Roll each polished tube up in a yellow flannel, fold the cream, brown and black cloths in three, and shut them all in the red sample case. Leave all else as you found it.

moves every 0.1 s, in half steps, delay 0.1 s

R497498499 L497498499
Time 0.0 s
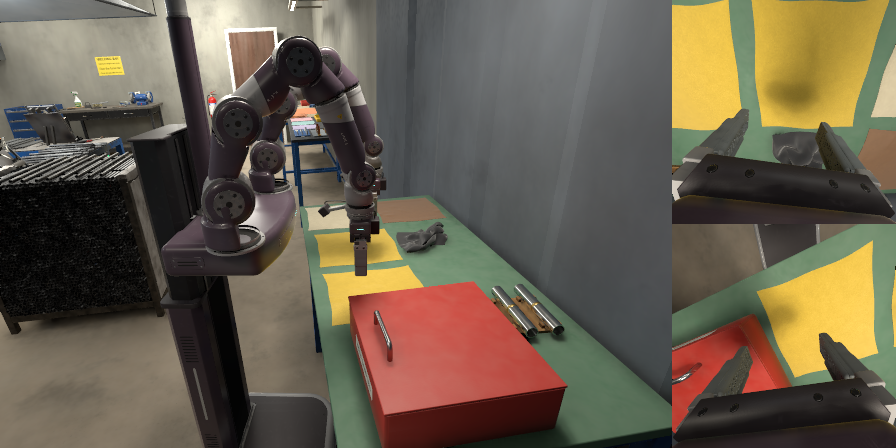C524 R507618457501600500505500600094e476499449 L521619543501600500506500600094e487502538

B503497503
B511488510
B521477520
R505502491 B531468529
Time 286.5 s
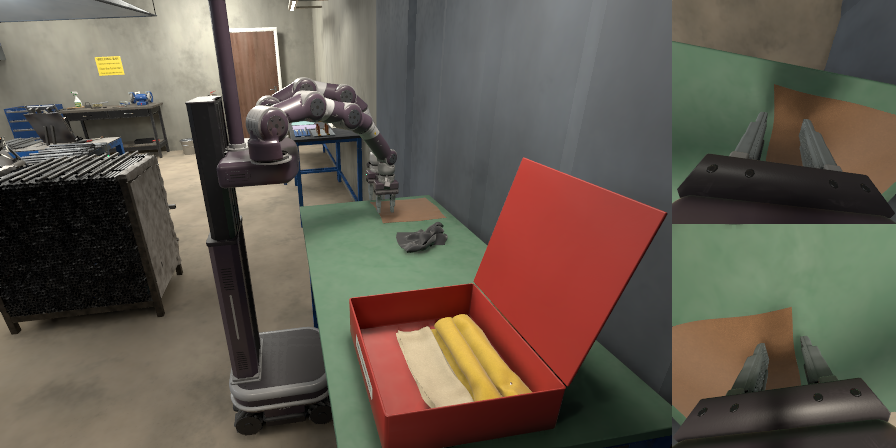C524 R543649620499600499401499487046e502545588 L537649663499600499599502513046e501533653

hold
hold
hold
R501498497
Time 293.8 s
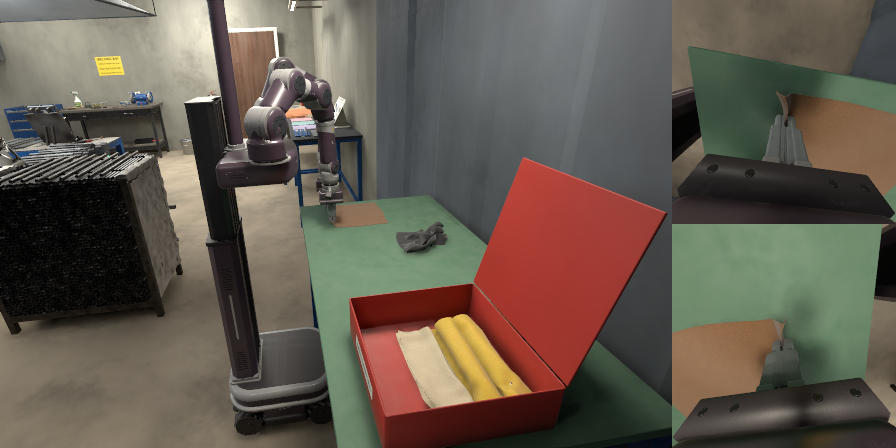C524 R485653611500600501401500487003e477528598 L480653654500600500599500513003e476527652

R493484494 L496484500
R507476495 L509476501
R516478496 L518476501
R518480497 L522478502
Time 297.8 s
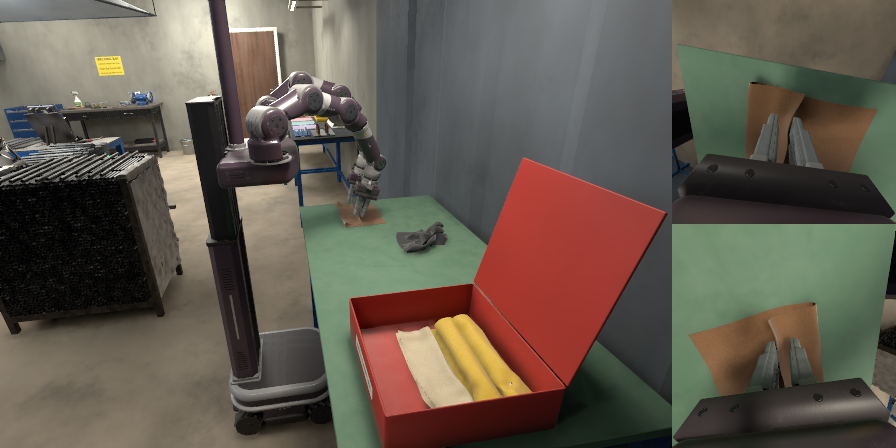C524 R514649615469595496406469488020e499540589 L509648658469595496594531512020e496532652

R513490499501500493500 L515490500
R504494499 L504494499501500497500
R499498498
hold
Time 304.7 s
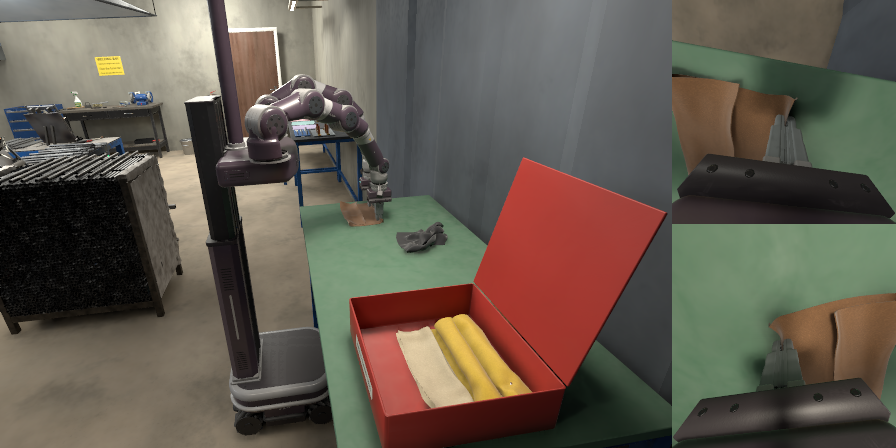C524 R536656618501600500401501488003e499547589 L530656661501600500599499513002e498537652

R492484497 L492484497
R492474497 L492476497
R490470496 L488472496
R485472495 L483472496
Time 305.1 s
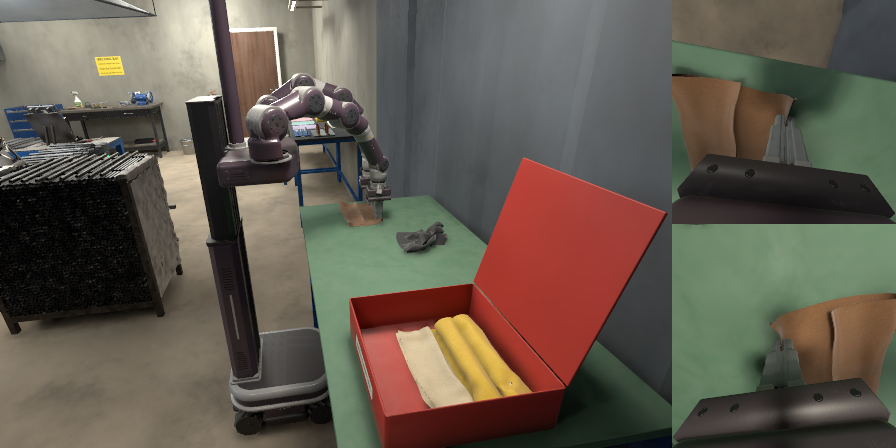C524 R535654617501600500401501488003e499543589 L529653660501600500599499513002e498534652

R481474495499500498500 L481474497501500497500
R479474496500500496500 L480474497
R477476496500500496500 L477474496500500496500
R472478494501500491500 L472478494503500490500
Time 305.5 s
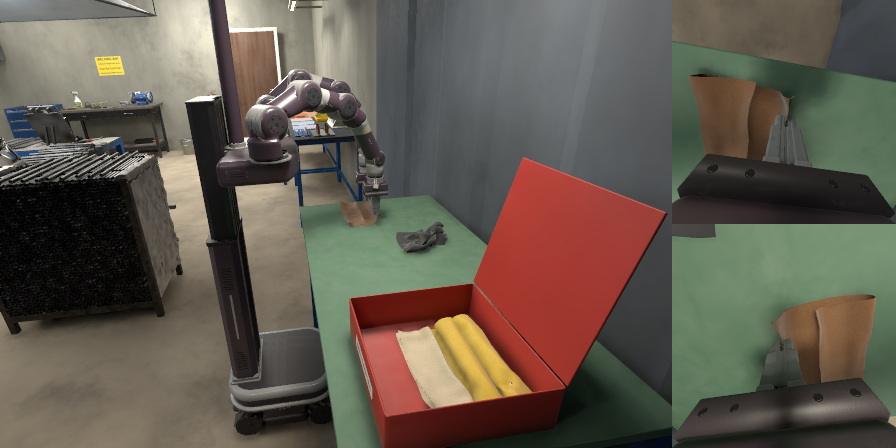C524 R532648617503600501401503488003e497536589 L526648660502600500599498513002e496528651

R467482492499500487500 L465482494504500488500
R462484491501500487500 L461484494504500488500
R462486491501500487500 L460486492503500486500
R463494493500500485500 L465494493505500485500
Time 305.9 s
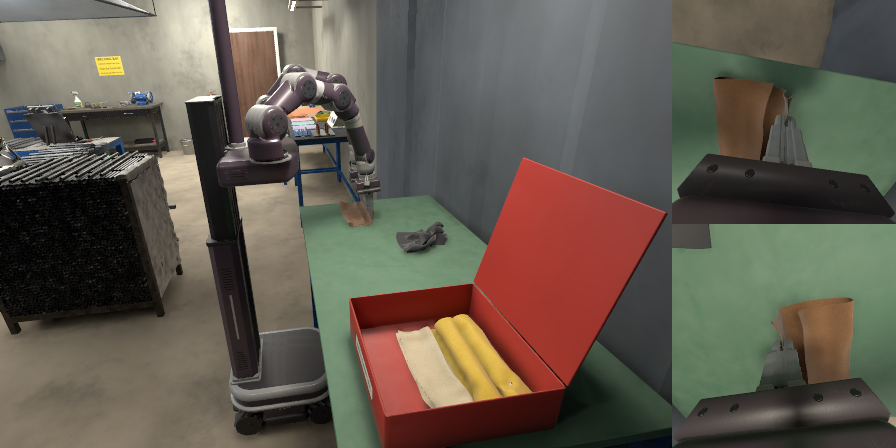C524 R525644616510599501401510488003e492528590 L519644659510599502599490513002e492521651

R465504493502500484500 L465502494504500483500
R465508493502500484500 L464508495502500484500
R465510493502500484500 L465510493502500484500
R471512492502500484500 L472512494504500483500
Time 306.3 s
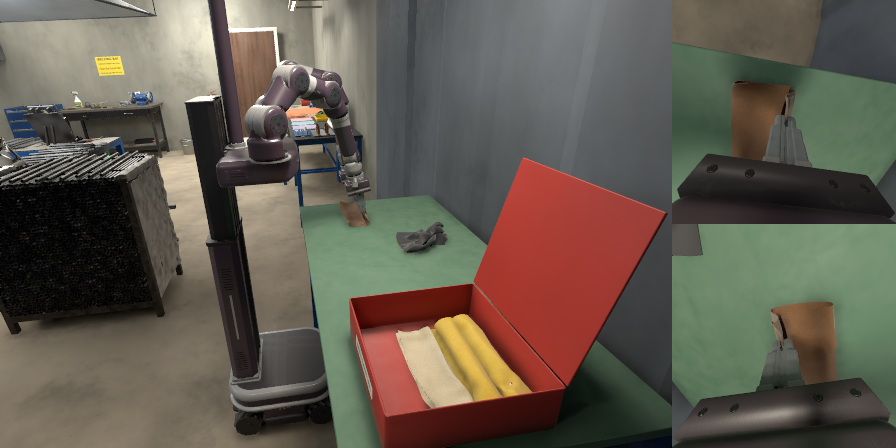C524 R518645615521598503403521488003e484527590 L512644658521598505597479512002e487520651

R475514493502500484500 L476514494505498485500
R478514494500500485500 L479514496505498485500
R479516496502500484500 L477514496505500485500
R478522494502500484500 L477520496504500483500
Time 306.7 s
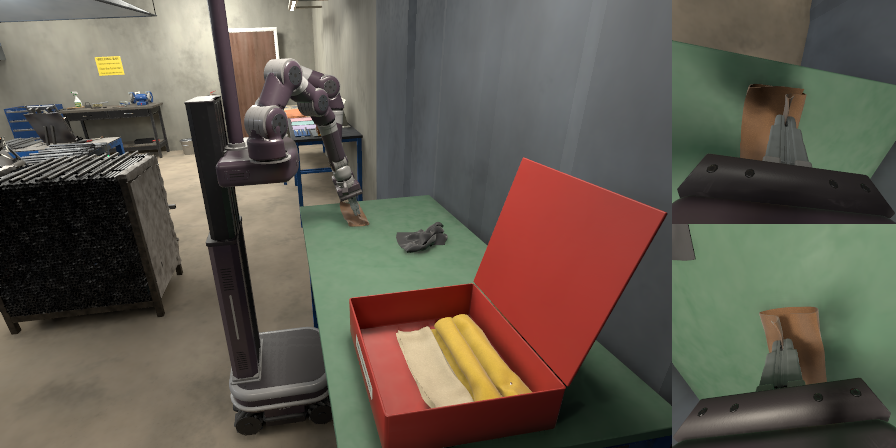C524 R512647615532595504406532488003e473532585 L507647657531595508594468512002e486524651

R478524494502500484500e463538483 L477522496504498483500
R485516495502500488500e477524492 L483514496
L492504497500500496500
hold
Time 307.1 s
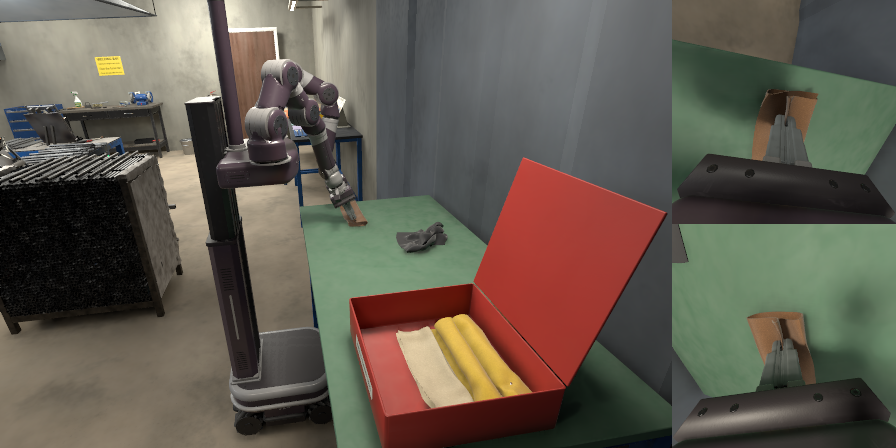C524 R508652614542591505410542488003e466540582 L503652657541591510590458512002e484531652

hold
hold
R497498497500500500517 L497498499502500499517
R497498497 L497498499
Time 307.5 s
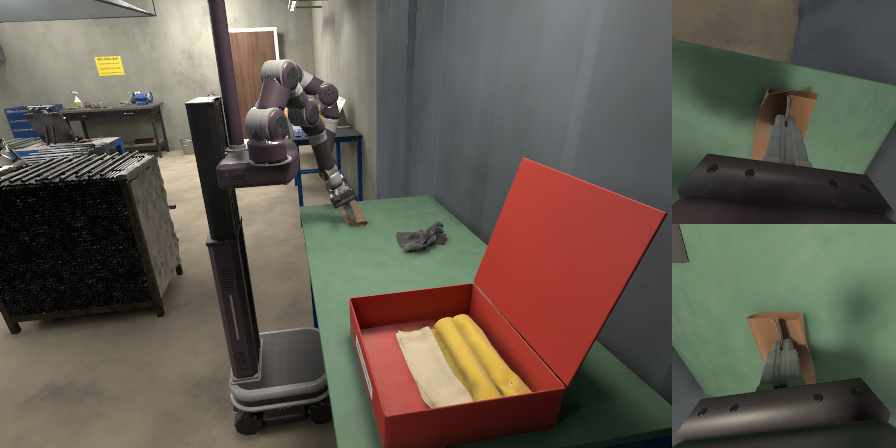C524 R509652614542591505410542488003e466540582 L503652657541591510590458512002e484531652

hold
hold
hold
hold
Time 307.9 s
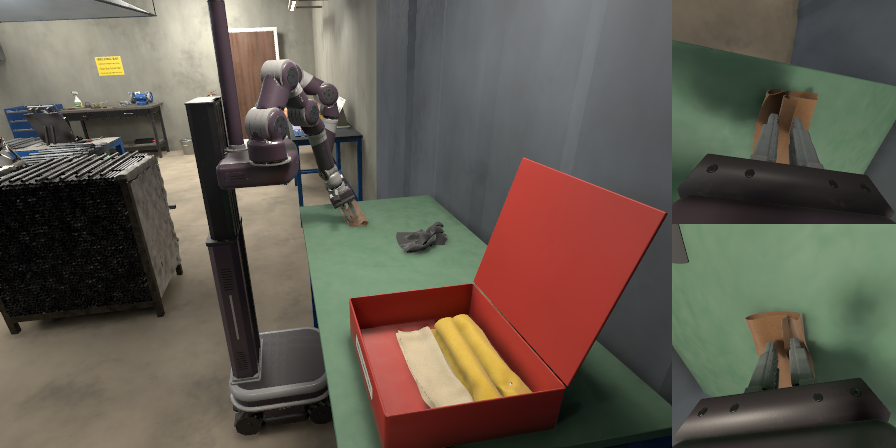C524 R508652614542591505410542488020e466539582 L503652657541590511590458511019e484531652

hold
R488486496 L488486496
R476474494 L476474494
R472472494501500502500 L472472494499500503500
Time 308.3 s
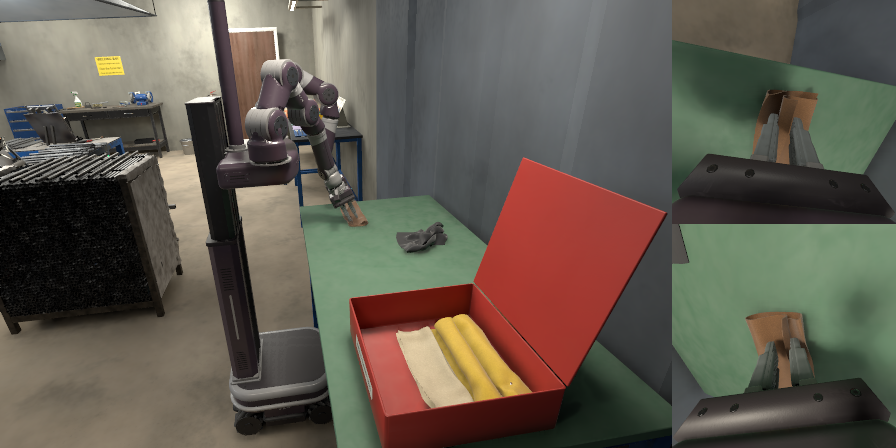C524 R508651614542591505410542488020e465539581 L502651657541590511590458511019e483530652

R474478495500500504500 L474478495498500505500
R476482494499500507500 L477482496499500507500
R479484496499500507500 L480484497499500507500
R486490497 L486490497
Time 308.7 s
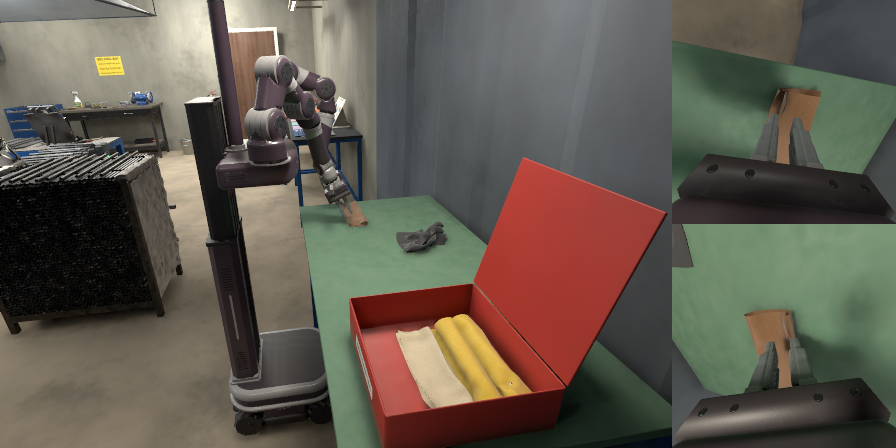C524 R502646613539592505409540488020e463533581 L497646656538592510591461512019e481525653

R495496498499500503500
hold
L499498498
hold
